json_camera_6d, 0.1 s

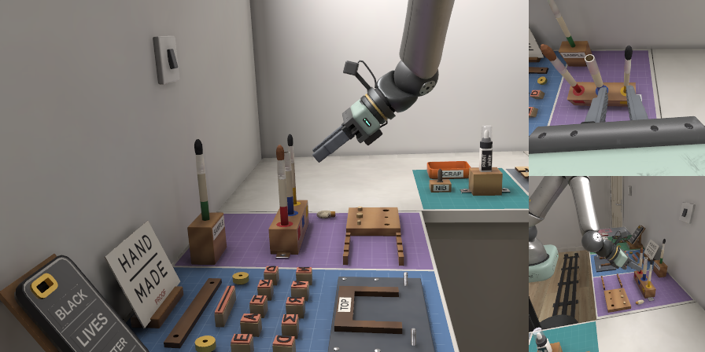R 107 -45 1027, -75 61 26, 10 -28 95, 27. Base. Camera 374, -7 -97 -25
{"arm": {"position": [0.107, -0.045, 1.027], "rotation": [-0.657, -0.739, -0.148, 0.102, -0.282, 0.954], "gripper": 0.027}, "base": [0.000, 0.000, 0.000]}

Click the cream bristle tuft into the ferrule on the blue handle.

{"arm": {"position": [0.113, -0.041, 1.048], "rotation": [-0.831, -0.548, -0.089, 0.082, -0.279, 0.957], "gripper": 0.027}, "base": [0.000, 0.000, 0.000]}
